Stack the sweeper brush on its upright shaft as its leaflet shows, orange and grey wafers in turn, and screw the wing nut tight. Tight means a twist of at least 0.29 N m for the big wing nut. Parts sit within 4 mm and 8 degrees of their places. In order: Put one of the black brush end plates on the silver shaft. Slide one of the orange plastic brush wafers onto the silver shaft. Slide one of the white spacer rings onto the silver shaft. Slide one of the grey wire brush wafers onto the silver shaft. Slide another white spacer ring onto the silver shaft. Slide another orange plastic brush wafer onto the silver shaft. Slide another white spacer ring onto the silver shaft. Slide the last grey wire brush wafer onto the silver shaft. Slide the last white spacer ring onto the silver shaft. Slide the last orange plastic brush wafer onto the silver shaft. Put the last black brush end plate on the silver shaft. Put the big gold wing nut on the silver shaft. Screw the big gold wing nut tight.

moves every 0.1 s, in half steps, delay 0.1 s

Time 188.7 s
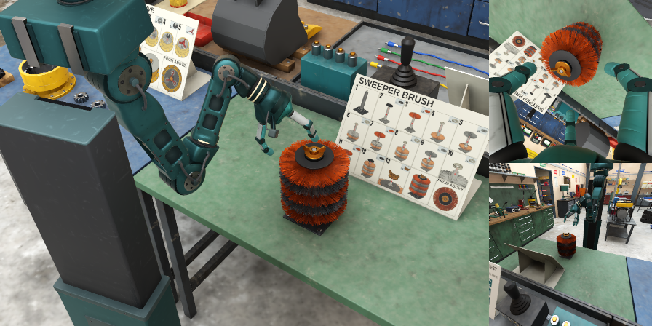C543 R514729520536591519419521555119t500432652i558534653m441534652e448731492

hold
hold
hold
hold
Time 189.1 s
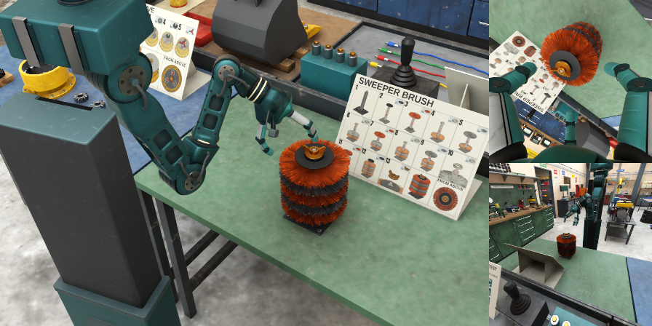C543 R514729520536591519419521555119t500432652i558534653m441534652e448731492

hold
hold
hold
hold
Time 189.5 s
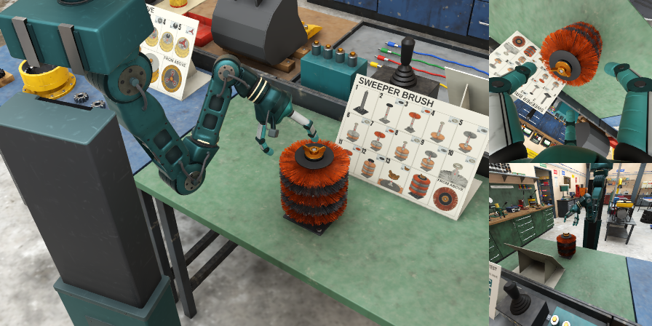C543 R514729520536591519419521555119t500432652i558534653m441534652e448731492

done
